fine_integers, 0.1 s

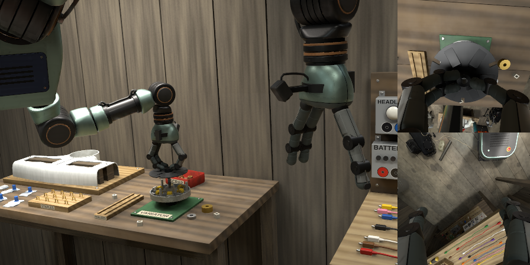R 447 -432 1121, 0 0 -100, 0 100 0, 126, tips 0 -75 146, 12 74 147, -12 74 147. L 463 363 917, 0 1 -100, 62 -78 0, 15, tips 0 18 129, 12 -14 132, -12 -13 131. Base. Camera 28 -981 1323, 37 91 -21, 92 -39 -7
44746,-43162,112059,1,-31397,-19,12610,0,-7489,14558,1151,7362,14674,-1152,7362,14674,46340,36280,91706,-29604,-10380,-45,1466,0,1802,12933,1152,-1398,13159,-1152,-1349,13125,0,0,0

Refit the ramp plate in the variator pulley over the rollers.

44731,-43119,112080,1,-31410,-14,12610,0,-7487,14559,1151,7361,14675,-1151,7361,14675,46338,36137,91125,-29675,-10405,17,20,0,302,12033,1152,102,12159,-1152,51,12225,-3,3,0
